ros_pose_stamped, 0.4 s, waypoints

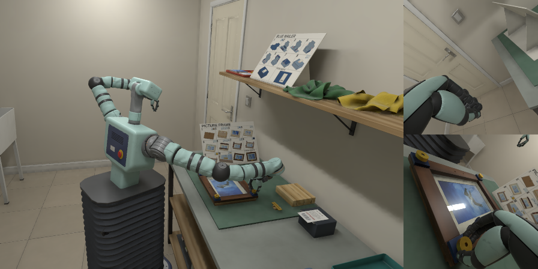R 467 -528 898, 0 0 -100, 3 100 0, 20, tips 12 23 104, 20 55 105, 6 55 104. L 411 361 1156, 1 0 -100, -100 3 -1, 0, tips 12 -36 104, 20 -41 105, 6 -43 105. Base. Camera -618 -1248 1635, 65 69 -33, 74 -67 5
right_pose: {position: {x: 0.4671, y: -0.5276, z: 0.8976}, orientation: {x: -0.016, y: -1.000, z: 0.002, w: 0.000}}
right_gripper: {position: 0.0197}
right_thumb: {thumb_x: 0.0123, thumb_y: 0.0229, thumb_z: 0.1042}
right_index: {index_x: 0.0201, index_y: 0.0552, index_z: 0.1047}
right_middle: {middle_x: 0.0056, middle_y: 0.0552, middle_z: 0.1044}
left_pose: {position: {x: 0.4106, y: 0.3608, z: 1.1557}, orientation: {x: -0.696, y: 0.718, z: -0.003, w: 0.002}}
left_gripper: {position: 0.0000}
left_thumb: {thumb_x: 0.0117, thumb_y: -0.0359, thumb_z: 0.1039}
left_index: {index_x: 0.0199, index_y: -0.0415, index_z: 0.1054}
left_middle: {middle_x: 0.0055, middle_y: -0.0434, middle_z: 0.1048}
base: {forward: 0.0000, left: 0.0000, turn_left: 0.000}

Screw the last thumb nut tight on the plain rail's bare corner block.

right_pose: {position: {x: 0.4674, y: -0.5274, z: 0.8975}, orientation: {x: -0.372, y: -0.928, z: 0.000, w: 0.000}}
right_gripper: {position: 0.0046}
right_thumb: {thumb_x: 0.0148, thumb_y: 0.0318, thumb_z: 0.1022}
right_index: {index_x: 0.0196, index_y: 0.0522, index_z: 0.1040}
right_middle: {middle_x: 0.0047, middle_y: 0.0536, middle_z: 0.1038}
left_pose: {position: {x: 0.4105, y: 0.3610, z: 1.1556}, orientation: {x: -0.696, y: 0.718, z: -0.003, w: 0.002}}
left_thumb: {thumb_x: 0.0121, thumb_y: -0.0386, thumb_z: 0.1029}
left_index: {index_x: 0.0194, index_y: -0.0398, index_z: 0.1051}
left_middle: {middle_x: 0.0056, middle_y: -0.0414, middle_z: 0.1042}
base: {forward: 0.0000, left: -0.0001, turn_left: 0.000}
